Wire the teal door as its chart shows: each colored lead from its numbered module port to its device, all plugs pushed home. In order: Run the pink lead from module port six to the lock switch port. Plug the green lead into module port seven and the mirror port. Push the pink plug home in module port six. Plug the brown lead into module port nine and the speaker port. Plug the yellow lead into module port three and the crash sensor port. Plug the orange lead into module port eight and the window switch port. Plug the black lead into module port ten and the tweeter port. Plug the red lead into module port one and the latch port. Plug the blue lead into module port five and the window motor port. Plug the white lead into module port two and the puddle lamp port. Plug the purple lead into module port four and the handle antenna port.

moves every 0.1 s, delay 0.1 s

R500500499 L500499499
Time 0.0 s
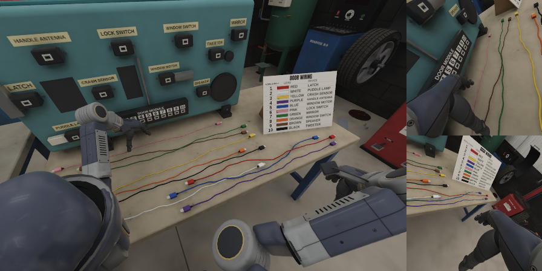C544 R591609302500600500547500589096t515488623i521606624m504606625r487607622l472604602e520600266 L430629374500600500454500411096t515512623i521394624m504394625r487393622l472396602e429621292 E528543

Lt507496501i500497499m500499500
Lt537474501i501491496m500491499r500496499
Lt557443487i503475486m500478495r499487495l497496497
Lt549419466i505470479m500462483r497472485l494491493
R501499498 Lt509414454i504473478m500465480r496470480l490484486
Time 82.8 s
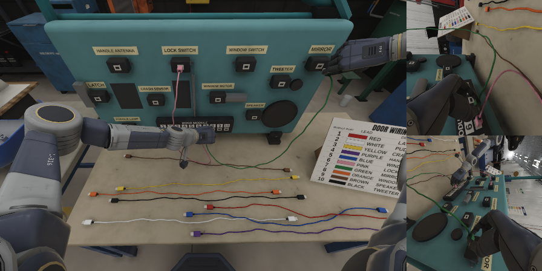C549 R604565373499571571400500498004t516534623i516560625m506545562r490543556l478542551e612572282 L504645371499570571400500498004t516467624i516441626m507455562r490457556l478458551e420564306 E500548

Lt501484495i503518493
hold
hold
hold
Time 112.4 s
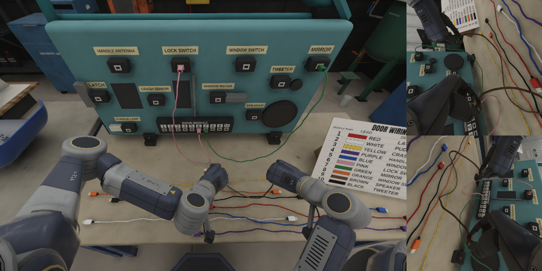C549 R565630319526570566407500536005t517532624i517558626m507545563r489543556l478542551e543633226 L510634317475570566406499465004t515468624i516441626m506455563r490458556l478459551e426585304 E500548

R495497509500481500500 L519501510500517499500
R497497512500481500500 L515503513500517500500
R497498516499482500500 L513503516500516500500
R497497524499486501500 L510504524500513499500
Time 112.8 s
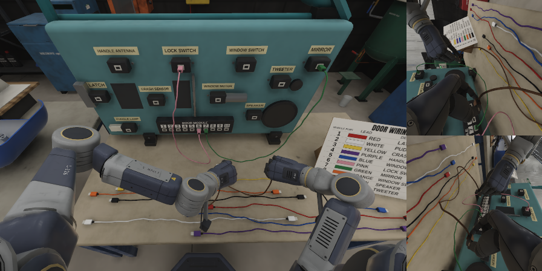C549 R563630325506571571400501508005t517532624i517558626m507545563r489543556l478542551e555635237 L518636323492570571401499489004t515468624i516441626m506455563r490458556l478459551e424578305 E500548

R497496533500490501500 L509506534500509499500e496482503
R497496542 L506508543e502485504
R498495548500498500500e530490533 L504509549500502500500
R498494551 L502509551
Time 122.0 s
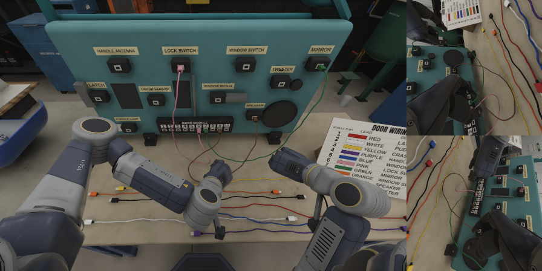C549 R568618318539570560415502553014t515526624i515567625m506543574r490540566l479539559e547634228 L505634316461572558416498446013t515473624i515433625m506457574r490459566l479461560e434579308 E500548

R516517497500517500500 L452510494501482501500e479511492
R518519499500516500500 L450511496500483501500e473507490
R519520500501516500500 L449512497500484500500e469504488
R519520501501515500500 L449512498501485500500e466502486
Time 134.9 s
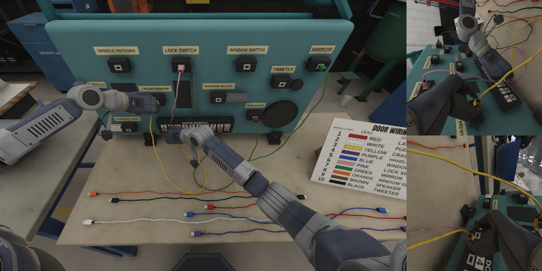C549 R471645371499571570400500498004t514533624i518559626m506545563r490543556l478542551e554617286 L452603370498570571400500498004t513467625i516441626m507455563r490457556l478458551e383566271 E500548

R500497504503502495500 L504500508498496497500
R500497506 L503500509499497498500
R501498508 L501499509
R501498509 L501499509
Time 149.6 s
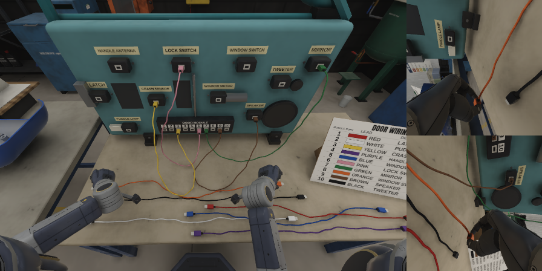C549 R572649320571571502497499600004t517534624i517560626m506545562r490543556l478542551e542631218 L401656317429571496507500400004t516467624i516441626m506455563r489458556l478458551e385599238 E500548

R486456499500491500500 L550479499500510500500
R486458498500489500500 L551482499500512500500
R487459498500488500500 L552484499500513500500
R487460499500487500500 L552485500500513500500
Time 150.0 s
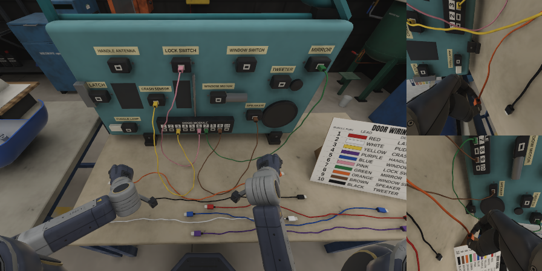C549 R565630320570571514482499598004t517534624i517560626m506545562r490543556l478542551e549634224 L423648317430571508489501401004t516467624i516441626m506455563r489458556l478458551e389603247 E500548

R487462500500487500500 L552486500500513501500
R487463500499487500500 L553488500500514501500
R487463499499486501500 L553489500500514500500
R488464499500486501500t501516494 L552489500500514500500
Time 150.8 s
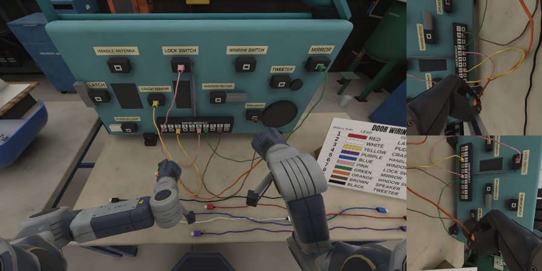C549 R553599321558570541442500581004t516534624i517560626m506545562r490543556l478542551e573627266 L469639319439570537448500414004t516467624i516441626m506455563r489458556l478458551e410615270 E500548

R488471501500486501500e541459546 L541494501500514500500e521503517
R492478500500488500500e545458532 L533496501500512499500
R495482500499490500500e529469520 L529496501501512499500
R493480501499488501500e516476516 L527496501501512500500
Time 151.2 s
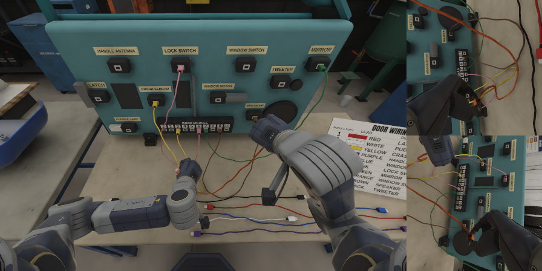C549 R548588322549570552428500569004t516534624i517560626m506545562r490543556l478542551e587611281 L485637321447570548433500426004t516467624i516441626m506455563r489458556l478458551e418615277 E500548

R491476503500484501500e515477513 L517497501500508500500
R493482502500487501500e512483507 L506499500
R497492500
R499498499
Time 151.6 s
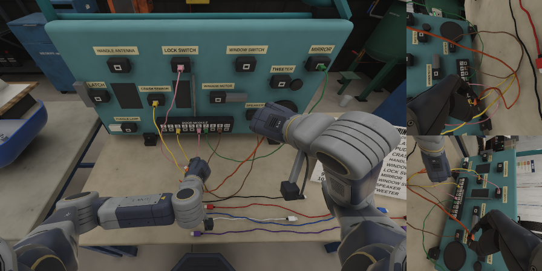C549 R545581323540571559417500556004t516534624i517560626m506545562r490543556l478542551e592603285 L490636321451570551428499431004t516467624i516441626m506455563r489458556l478458551e420615279 E500548

hold
hold
hold
hold
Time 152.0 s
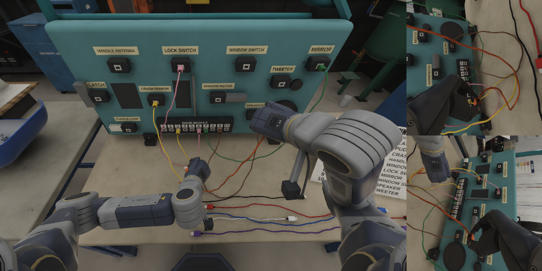C549 R545581323539571558417500556004t516534624i517560626m506545562r490543556l478542551e592603285 L490636321451570551428500431004t516467624i516441626m506455563r489458556l478458551e420615279 E500548

L499500498
hold
hold
hold
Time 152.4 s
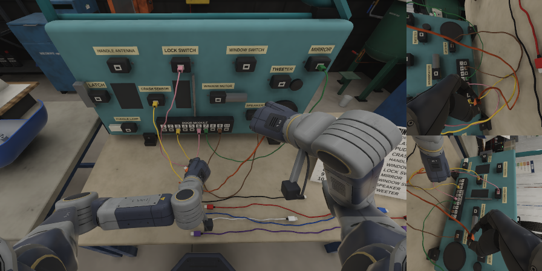C549 R545581323539571558417499556004t516534624i517560626m506545562r490543556l478542551e592603285 L489636321451570551428500431004t516467624i516441626m506455563r489458556l478458551e419615278 E500548

hold
R498490493500498500500e505486507 L502490495500502500500
R497479488500496500500e510470515 L505480489500504499500
R496469484501492500500e515458516 L510473485500509500500
R495466482500488500500e518456512 L514472484500514500500
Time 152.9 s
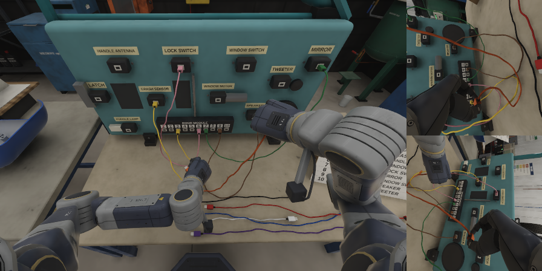C549 R544575320537571560415499553004t516534624i517560626m506545562r490543556l478542551e596592290 L491631318454571553424500434004t516467624i516441626m506455563r489458556l478458551e421614281 E500548

R494472488500486499500e518469503 L520481490500517500500
R495482498500485499500e516487493 L523493500500518500500
R496492512500484500500e516502483 L523506514500519500500
R496498525499485500500e517508481 L522516526500518500500
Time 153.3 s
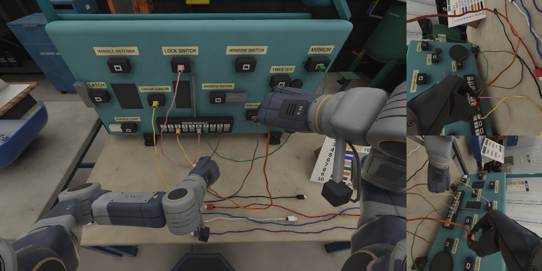C549 R542565318524570567406500533004t516534624i517560626m506545562r490543556l478542551e603584289 L501624317469571564410500456004t516467624i516441626m506455563r489458556l478458551e419610285 E500548

R497501535500486500500e506512487 L519520535500516499500
R498503541500488501500e495515496 L515521542500515499500
R498503546500490501500e492512502 L511521547500513499500
R498502548501491500500 L508520549500511499500
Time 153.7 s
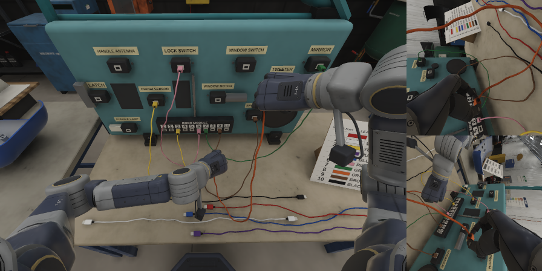C549 R540566334510571569401500515004t516534624i517560626m506545562r490543556l478542551e603589286 L509633333484571569402499478004t516467624i516441626m506455563r489458556l478458551e415603288 E500548

R498501549501492500500 L506518550500510499500
R498500549501492500500 L503515551500509499500e502472520
R499498550501493500500 L501513551500508499500e507468523
R499497549501495500500 L500512550500506499500e511467523
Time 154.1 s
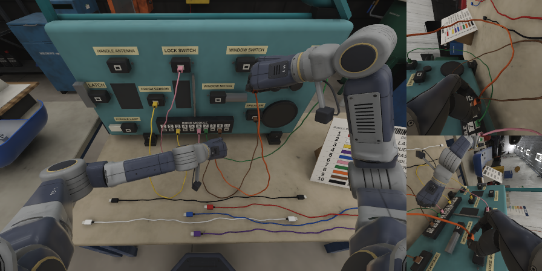C549 R539566356501571570400500502004t516534624i517560626m506545562r490543556l478542551e599587291 L513641355494571570400499492004t516467624i516441626m506455563r489458556l478458551e416592296 E500548

R498498540501497499500 L499509542501504499500t501484495i503517494r500499499
R498498528 L498505530501503499500
R499497513501499500500 L498502515
hold
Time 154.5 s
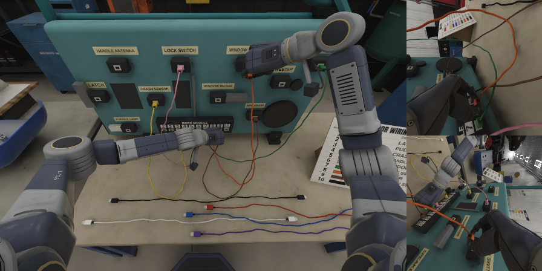C549 R539566371499571570400501498004t516534624i517560626m506545562r490543556l478542551e595582295 L513644371499571571400500498004t515467624i516441626m506455563r490457556l478458551e421582302 E500548

L499499499
R499500499
R499500500
hold
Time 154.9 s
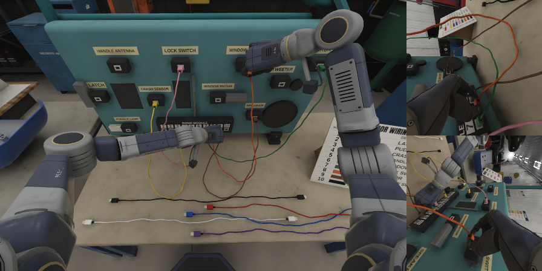C549 R539566372498571571400500498004t516534624i517560626m506545562r490543556l478542551e595582296 L513644371499571571400501498004t515467624i516441626m506455563r490457556l478458551e421582303 E500548

hold
hold
hold
hold
hold
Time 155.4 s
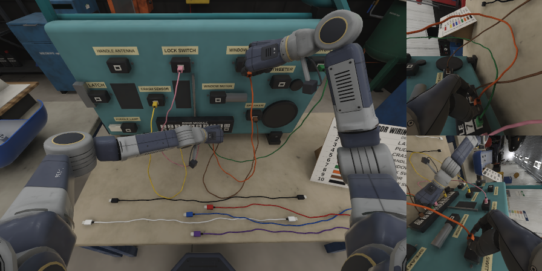C549 R539566372498571571400500498004t516534624i517560626m506545562r490543556l478542551e595582296 L513644371499571571400501498004t515467624i516441626m506455563r490457556l478458551e421582302 E500548

hold
hold
hold
Rt503516495i502482493
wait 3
Lt503484494i502517493
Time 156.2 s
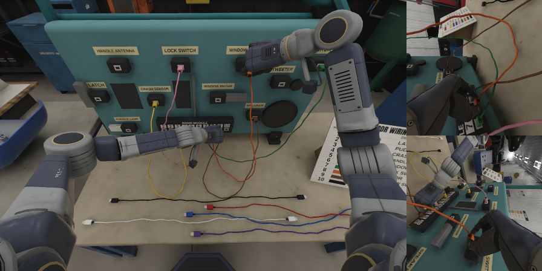C549 R539566372498571571400500498004t517533624i516560625m506545562r490543556l478542551e595582296 L513644371499571571400501498004t515467624i516441626m506455563r490457556l478458551e421582302 E500548

hold
hold
hold
hold
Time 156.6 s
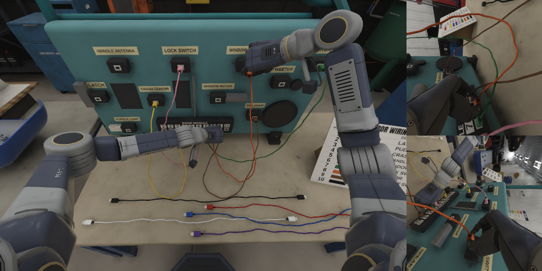C549 R539566372498571571400500498004t517533624i516560625m506545562r490543556l478542551e595582296 L513644371499571571400501498004t516468624i516441625m507455563r490457556l478458551e421582302 E500548

hold
R500498502498498499500 L500500502
R501497505497497498500t501517494 L500500506500500501500
R500497507498497498500 L500500508
R500499508 L500500508
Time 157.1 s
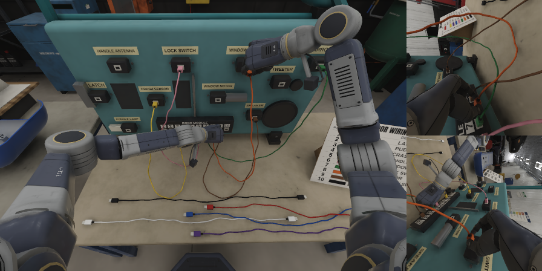C549 R539565374498573569400502495004t517533624i516560625m506545562r490543556l478542551e594579298 L513645373498571571400500498004t516468624i516441625m507455563r490457556l478458551e423580304 E500548

R499499508 L499499508
R499499507 L499499507
R499499507 L499499507
R500499506 L500499506
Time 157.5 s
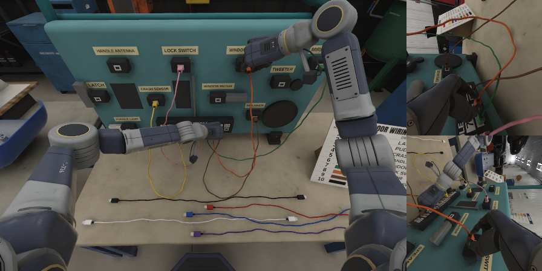C549 R539565377497573569400502494004t517533624i516560625m506545562r490543556l478542551e592578299 L513645377499571571400500498004t516468624i516441625m507455563r490457556l478458551e426576306 E500548

R500499504t500516495 L499499505t500484495
hold
hold
Lt497485495
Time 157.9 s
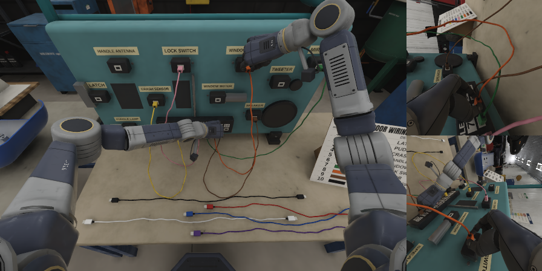C549 R539565379497573569400502494004t517533624i516560625m506545562r490543556l478542551e591577301 L513644379499571571400500499004t519467624i516441625m507455563r490457556l478458551e427575308 E500548

hold
hold
hold
hold
R499502502501501500500t500520493i503479492m500500501 L498502501499503502500t496481494i504521491
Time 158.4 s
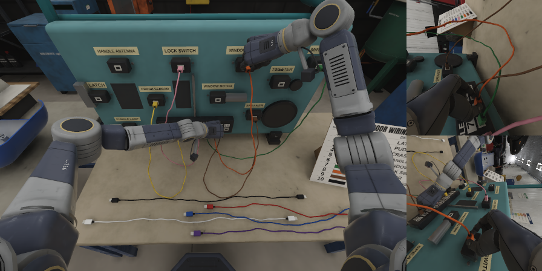C549 R539565379497573569400502494004t517533624i516560625m506545562r490543556l478542551e591577301 L513644379499571571400500499004t519467623i516441625m507455563r490457556l478458551e427575308 E500548

R499502502502501499500t501528488i505471486 L495500504499504504500t498473489i506529486e515464509
R499502502503500499500t502529487 L494497507500504506500t499472488i506530485e506485503
R499502503503500499500t502530487i506470485 L495498506500505505500e497508498
R499503505 L494500508t497473489e495515497
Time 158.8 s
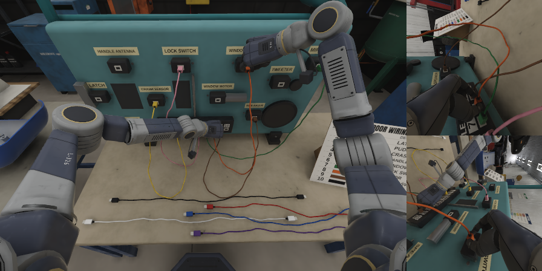C549 R538565380498570571400504494003t517534624i516559625m506545563r490543556l478542551e591579300 L512645379499572569400493506003t519466623i516441625m507455563r490457556l478458551e429569310 E500548

R499503508 L494500510e496515497
R500502510 L493500512
R501502511 L493500514
R501503511t500529487m500500499 L494501514t500473488
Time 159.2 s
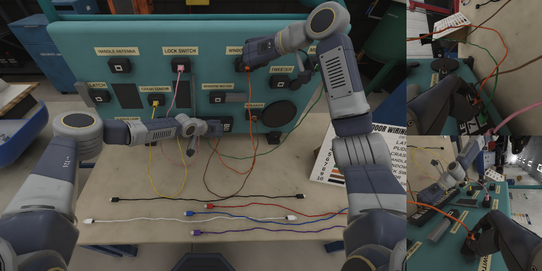C549 R538565382498570571400504494003t518534624i516559625m506545563r490543556l478542551e591578302 L512644381500573569401493507002t520465623i516440625m507455563r490457556l478458551e429573310 E500548

R501504511 L494501515501499501500
R501505511500501498500 L493501514501499502500
hold
R500504507500501500500 L492502511
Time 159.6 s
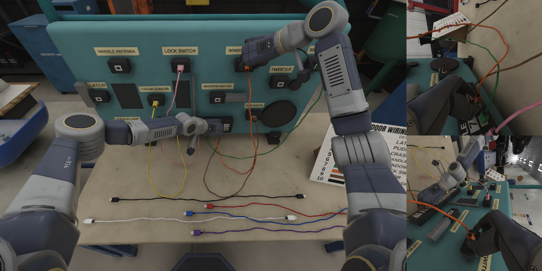C549 R538565383499570571400505494003t517534624i516560625m507545562r490543556l478542551e590577302 L513644381500573569401492508000t524462622i515438626m507455563r490457556l478458551e429573310 E500548

R500503508500501502500 L492502511501499499500
L493501511
R499502508t499529488
hold
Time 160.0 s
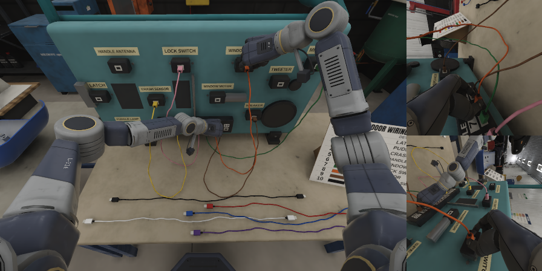C549 R538565383498571571400504494003t517534624i516559625m507545562r490543556l478542551e590578302 L513644382501573569401493508000t525462622i515439626m507455563r490457556l478458551e429574310 E500548

hold
L493500506501500505500
L493500502501501509500
L493501504500500507500
Rt501530487 L494502507
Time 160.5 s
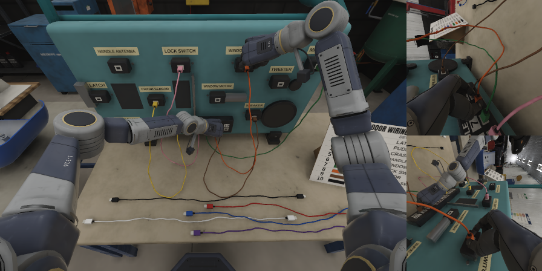C549 R538565382498571571400503494003t517534624i516559625m507545562r490543556l478542551e590578302 L512644381496572569402486510000t524462622i515438626m507455563r490457556l478458551e430569310 E500548

L494501509
L493501510501499501500
L493502511501499503500
L493502512501499504500e508495503
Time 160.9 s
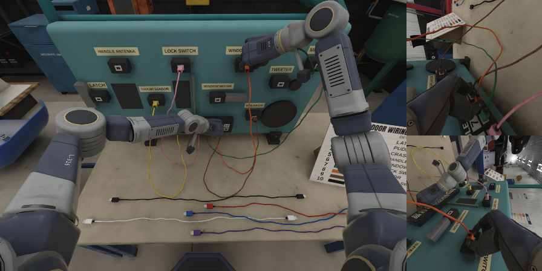C549 R538565383498571571400504494003t518534624i516559625m507545562r490543556l478542551e590578302 L512644381495573569402484510000t524462622i515438626m507455563r490457556l478458551e432570311 E500548

L493502512501499504500
L493502511501499504500
L491502511501499500500
L490501511501499495500
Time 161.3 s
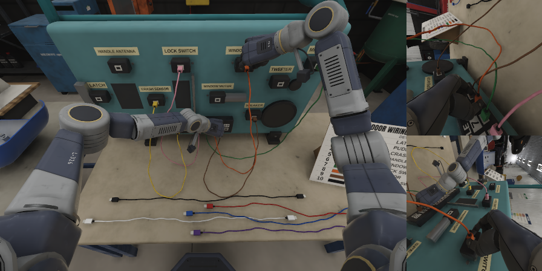C549 R538565383498571571400504494003t518534624i516559625m507545562r490543556l478542551e590578302 L512644381492572568403480510000t525461622i515438626m507455563r490457556l478458551e433568312 E500548

L490500511501499493500
L491500511501498494500
L493501511501498499500
L494502511501499504500
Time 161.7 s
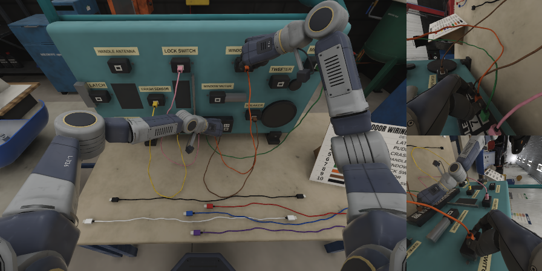C549 R538565383498571571400504494003t518534624i516559625m507545562r490543556l478542551e590577302 L512644381499573568401489510000t525461622i515438626m507455563r490457556l478458551e430572310 E500548

L493502511502499504500
hold
L492501510501499501500
hold
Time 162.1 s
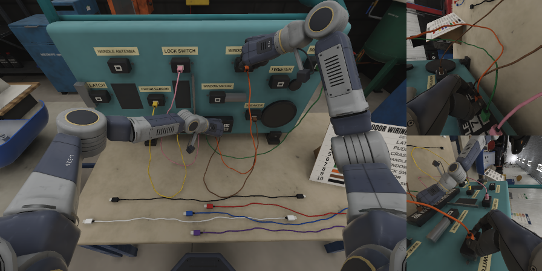C549 R538565383498571571400504494003t518534624i516559625m507545562r490543556l478542551e590577302 L512644382496573569402485510000t526460621i515438626m507455563r490457556l478458551e431570311 E500548

hold
hold
R500501503
R500499498
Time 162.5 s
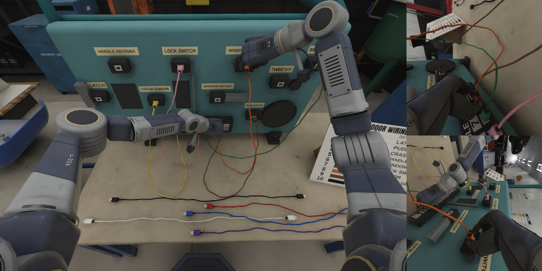C549 R538565382498571571400504494003t518534624i516559625m507545562r490543556l478542551e590578302 L512644382496573568402485510000t526460621i515438626m507455563r490457556l478458551e431570311 E500548

R499499497
R499498496
R499498496
hold
